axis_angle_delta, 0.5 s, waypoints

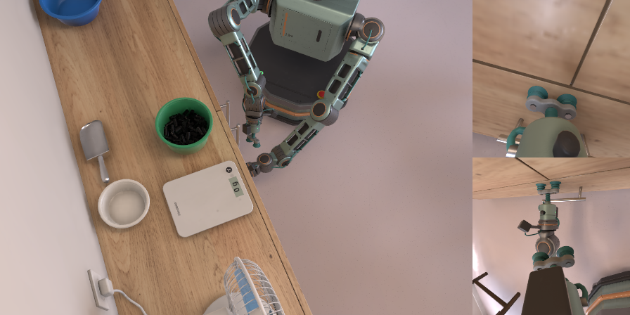R 588 -29 371, 47 20 -86, -43 -80 -43, 40. L 750 -85 250, 74 -66 -12, -66 -75 0, 0. Camera 1376 212 2018, -39 -15 -91, -40 92 1

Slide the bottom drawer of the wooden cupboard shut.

right position: 0.1 -0.1 -0.1
left position: 0.8 -0.8 0.0; rotation: 0.32 0.05 0.94 1.3
